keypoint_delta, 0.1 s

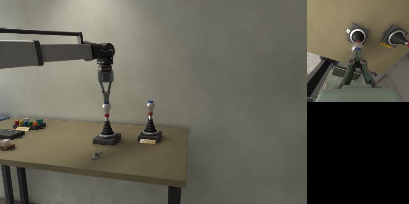R -229 148 912, 0 100 0, 96 0 26, 0. Camera 368, 0 18 98, 100 -1 0

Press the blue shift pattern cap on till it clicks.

R497459495462500489539500510
